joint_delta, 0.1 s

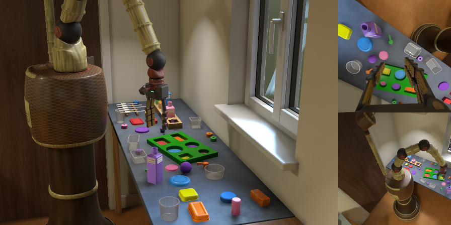R joints 58 26 35 91 2 28 -90, 321 -462 975, 1 1 -100, -49 87 0, 63. Torso joints 396. Camera -248 -2188 1633, 32 89 -32, 94 -34 0

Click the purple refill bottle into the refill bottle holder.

R553548477439484531426500
